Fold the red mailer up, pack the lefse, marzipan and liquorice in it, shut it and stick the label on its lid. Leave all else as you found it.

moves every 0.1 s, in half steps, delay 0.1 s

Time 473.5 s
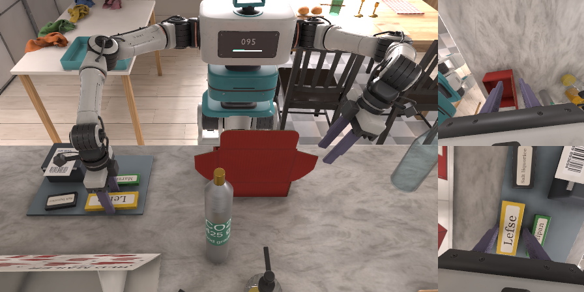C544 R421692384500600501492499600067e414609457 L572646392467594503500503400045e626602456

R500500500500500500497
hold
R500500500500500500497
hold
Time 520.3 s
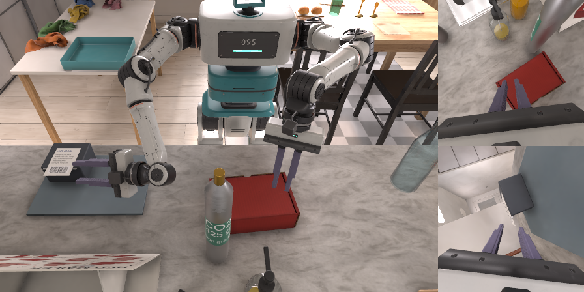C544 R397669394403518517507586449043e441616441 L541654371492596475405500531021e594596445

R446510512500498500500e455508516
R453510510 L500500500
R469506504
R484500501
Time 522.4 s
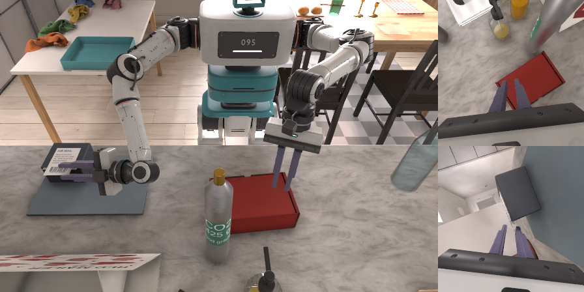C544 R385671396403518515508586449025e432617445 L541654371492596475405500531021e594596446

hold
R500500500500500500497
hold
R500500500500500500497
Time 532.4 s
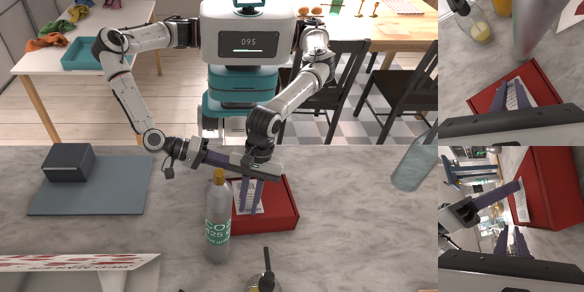C544 R521665394595530491475590535015e422602452 L521675366492596474405500530021e571609443

R506526448
R505536461
R503540476
R501532497
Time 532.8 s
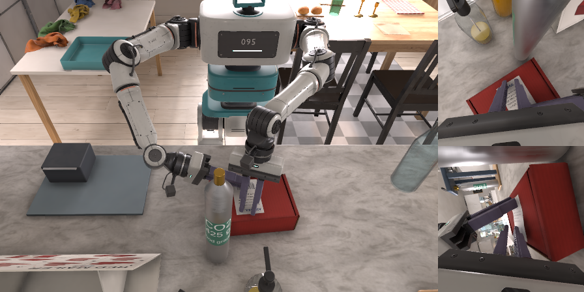C544 R522671384595530491475590535015e431608446 L521675366492596475405501530021e571609443

R497522514501502502500
R496518529
R493516543 L501518494
R494518545
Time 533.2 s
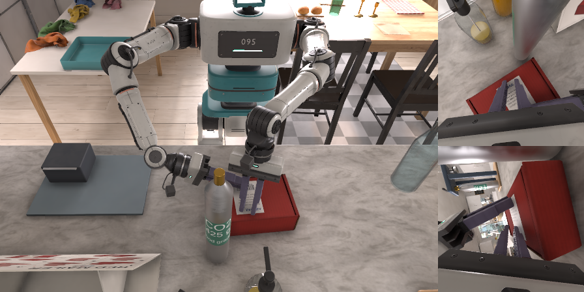C544 R522672387595528489477591535014e429610447 L521675366492596475405500530021e571609443

R495518539
R497516531
hold
hold
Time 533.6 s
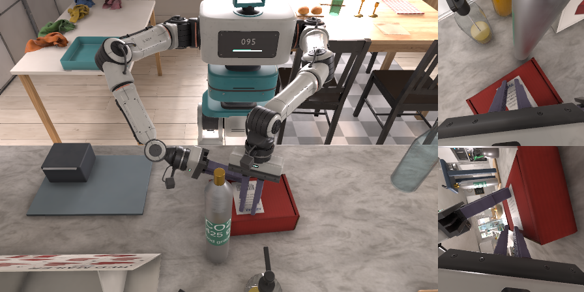C544 R521672392595528489477591534014e424608450 L521675366493597475405501530021e571609443

hold
R495500511 L504494495
R488482515 L509468496500500500540
R474458515e485456520 L522430500498500501540
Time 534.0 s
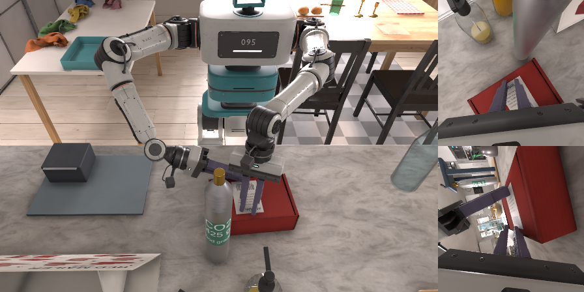C544 R520672393595529490476590535015e424607450 L522674366493597475405501530021e571609443

R463438513500498500540 L536404507498500501540
R450442507500500500540 L559410513500500500540
R441452501501500502540 L579432517503500501540
R435458500500498500540 L590444519503500501540
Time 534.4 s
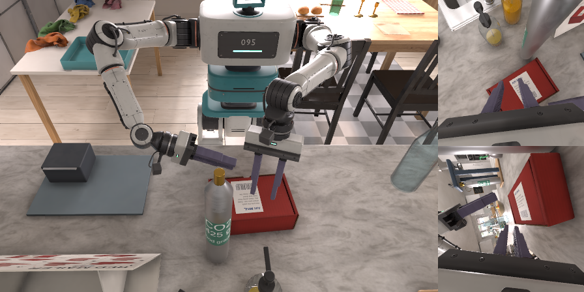C544 R511660395595530490476590536024e418598456 L532656368493596475405501530051e580599444

R438460501500498500526 L591448521
R452470501 L572460517
R468482500 L546476510e537478516
R484492498 L522490504e514488507
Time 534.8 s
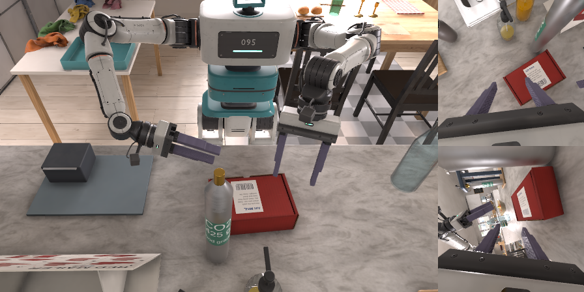C544 R499652396595530491475590536060e413595462 L549646372492596475405500530080e598593447

L506498501500500500500
R500500500 L500502500
hold
hold
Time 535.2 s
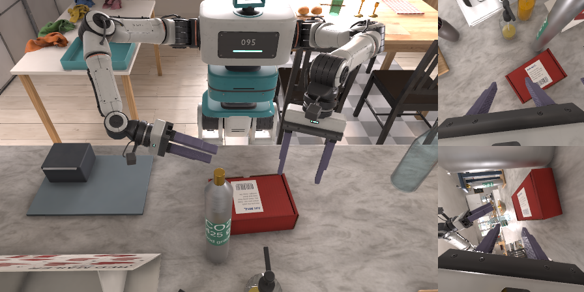C544 R498651395595530491475590536060e412595463 L551645372492596475405500530080e601591448

hold
hold
L500502500
hold
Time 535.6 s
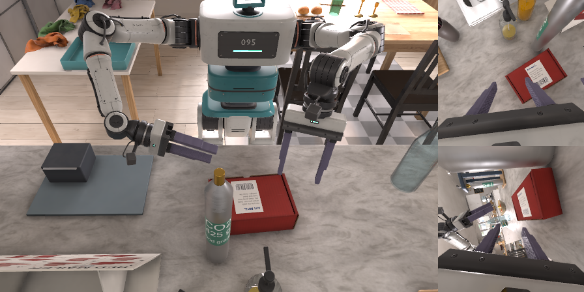C544 R498652395595530491475590536060e412595463 L551645372492596475405500530080e600591448

hold
hold
hold
hold
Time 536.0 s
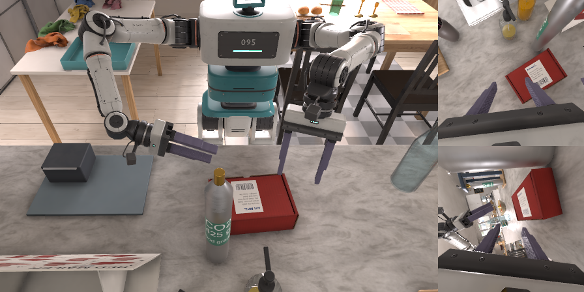C544 R498652395595530491475590536060e412595463 L551645372492596475405500530080e600591448

done
